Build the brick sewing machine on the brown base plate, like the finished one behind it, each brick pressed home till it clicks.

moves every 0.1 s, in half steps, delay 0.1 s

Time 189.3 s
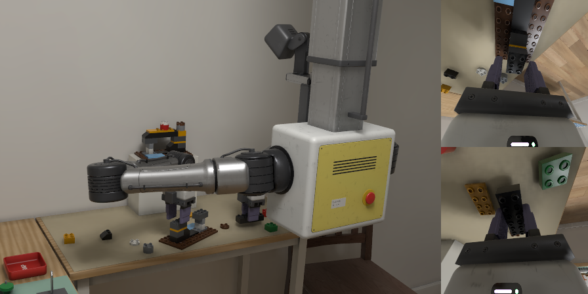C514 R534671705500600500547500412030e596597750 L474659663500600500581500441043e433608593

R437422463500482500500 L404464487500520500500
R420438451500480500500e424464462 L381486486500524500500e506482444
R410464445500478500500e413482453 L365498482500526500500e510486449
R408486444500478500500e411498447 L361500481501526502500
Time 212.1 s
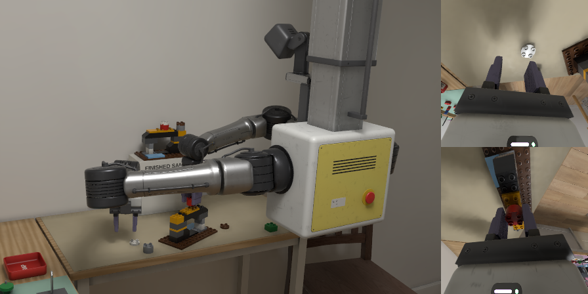C514 R484650675500600500581500442030e552589719 L435666652500600500599500516043e437605572

R498510501
hold
R500502500
hold
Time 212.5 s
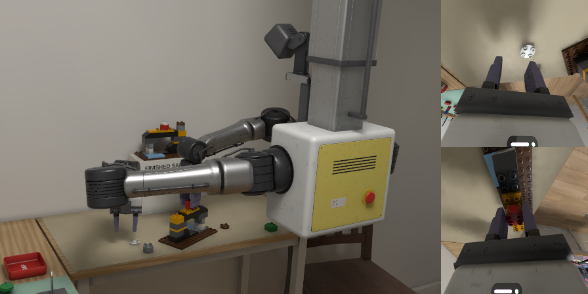C514 R483652675500600500582500442030e551591718 L435666653500600500599500516043e437605572

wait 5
R500502500
hold
R500504500
R500506500
R500516500
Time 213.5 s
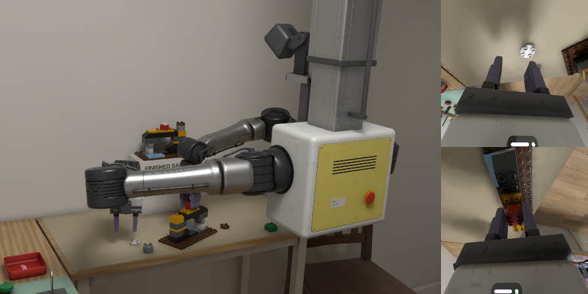C514 R483652675500600500582500442030e551591718 L435666653500600500599500516043e437605572

R500524500
R500522500
hold
R500510500
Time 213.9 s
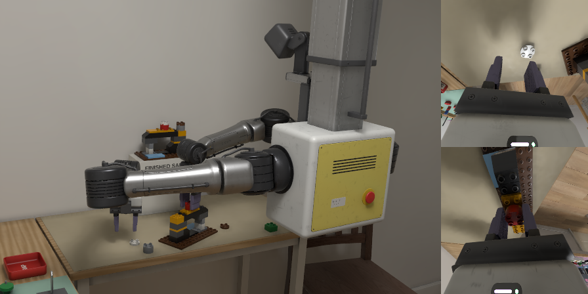C514 R483654675500600500582500442030e551592717 L435666653500600500599500516043e437605572

R500502500
hold
R500500500
hold
hold
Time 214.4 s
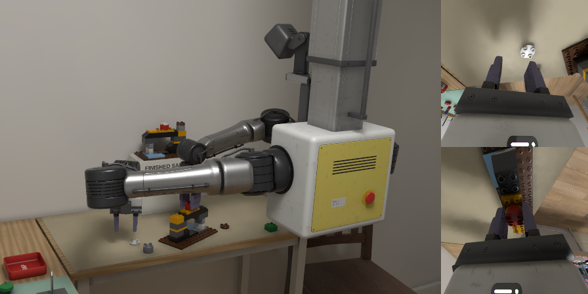C514 R483654675500600500582500442030e551592717 L435666653500600500599500516043e437605572

R500500500500500500514
hold
hold
hold
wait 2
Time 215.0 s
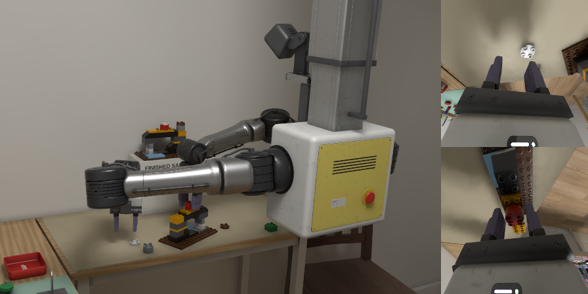C514 R483654675500600500582500442044e551592717 L435666653500600500599500516043e437605572

hold
hold
R501480504 L502500501
R501460510500502500500 L505500503
R499450532500506500500 L507500504
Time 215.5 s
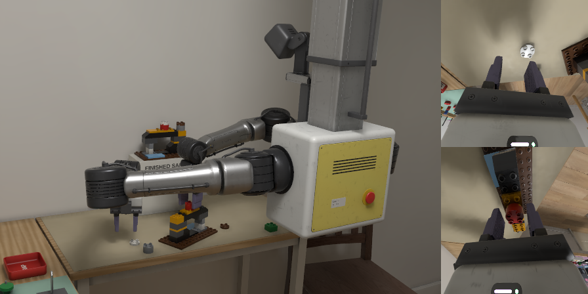C514 R483651675500600500582500442044e552591718 L436666653500600500599500516043e437605572

R499458552500508500500 L510500505
R499484582500512500500 L515500508
R500512604500514500500 L517500509
R500538617500516500500 L516500510
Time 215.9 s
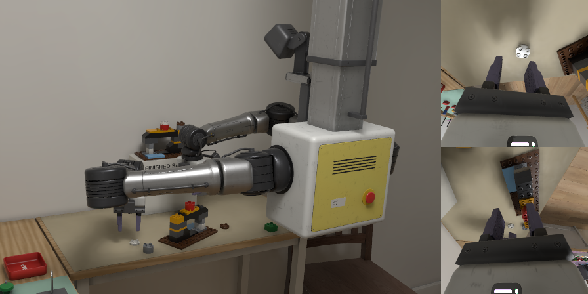C514 R483645689500600500577500437044e556587722 L438666654500600500599500515043e437605573

R499554621500516500500 L515502508
R499568615500516500500 L515504508
R500572604500514500500 L515506508
R499572580500512500500 L511510507
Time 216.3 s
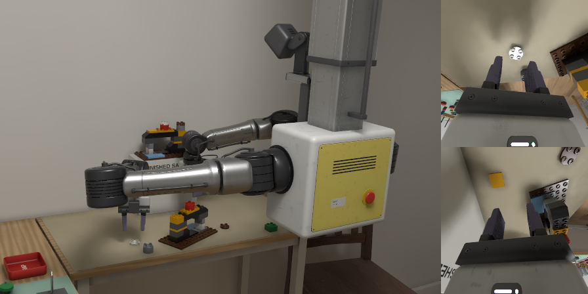C514 R483657713500600499569499428044e562595729 L441666656500600500599500516043e436606575

R500564554502508499500 L507516504
R500550527 L502516501
R500534508501502502500 L500514500
R498516501
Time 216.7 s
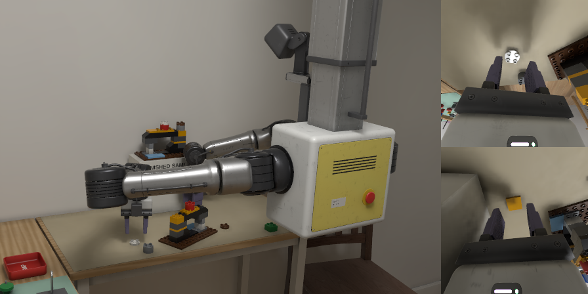C514 R483669723501600500566499425044e562603730 L443669657500600500599500516043e436607577

R500506500
R500500500
hold
L500502500
L497510497
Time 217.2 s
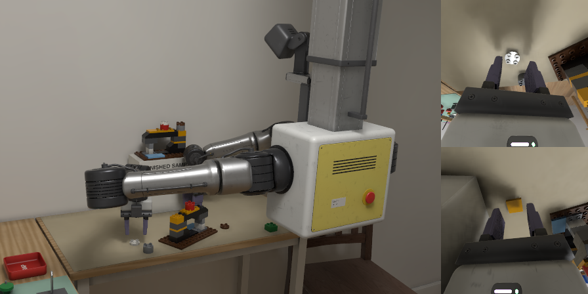C514 R483670723500600500566500424044e563605730 L443670657500600500599500516043e436607577

L494522493
L494532495
L498536499
L500530500
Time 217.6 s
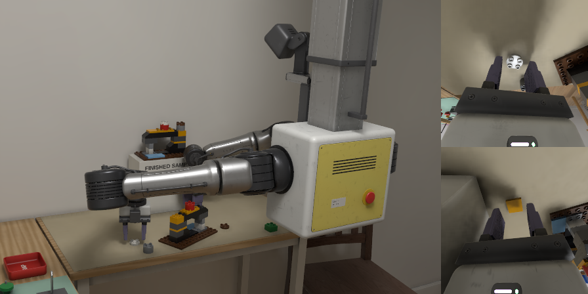C514 R483670723500600500566500424044e563605730 L442675656500600500599500516043e436608577

L500520500
hold
hold
hold
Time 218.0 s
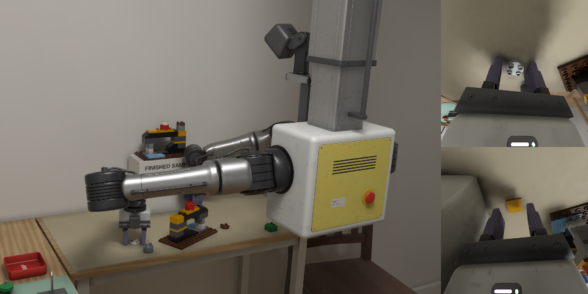C514 R483670723500600500566500425044e563605730 L442679656500600500599500516043e436609578

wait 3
L500500500500500500460
L500500500500500500460
L500500500500500500460
L502500499500500500460
L502500499500500500467
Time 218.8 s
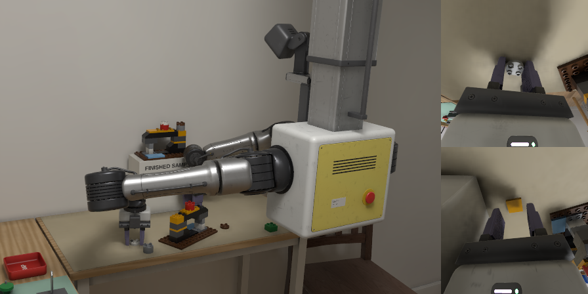C514 R483670723500600500566500425044e563605730 L442679656500600500599500516031e436609578

L500500500
hold
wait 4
L500476500
L502448501500502500500
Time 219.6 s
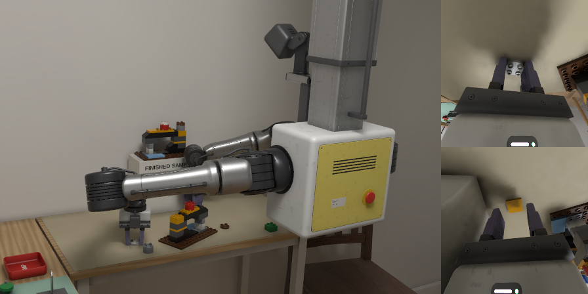C514 R483670723500600500566500424044e563605730 L442678656500600500599500516030e436609578

L510424505500508500500
L522412510500514500500
L546406522500526500500e494474521
L569406534499538498500
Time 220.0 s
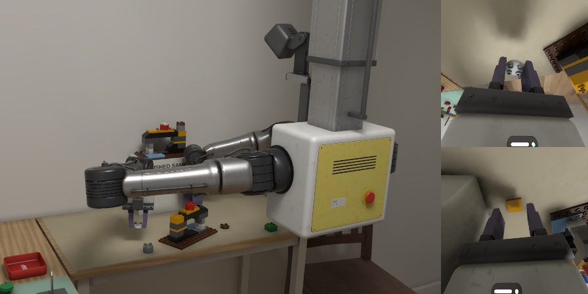C514 R483670723500600500566500425044e563605730 L445662657500600500600500508030e436606576

L588418542499546498500
L600436547500548500500
L604464548500550500500
L602488547500548500500
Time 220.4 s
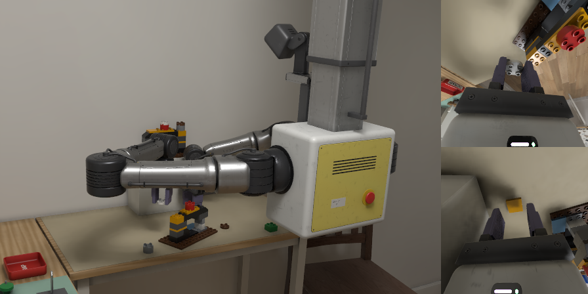C514 R483670723500600500566500424044e563605730 L464646666500600500597500475030e433602588

L587500541499544498500
L571504533499540498500e501498573
L544508520500528500500
L524512510500514500500
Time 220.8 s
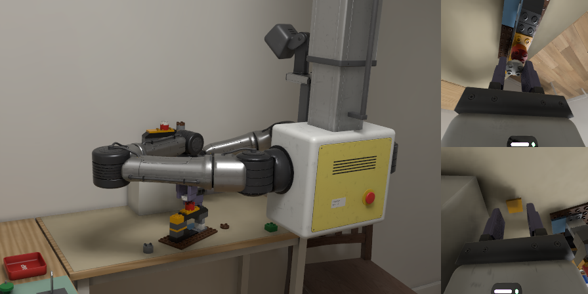C514 R483670723500600500566500424044e563605730 L481646674500600500584500446030e433602607

L509514503
L502512501500502500500
hold
L500502500
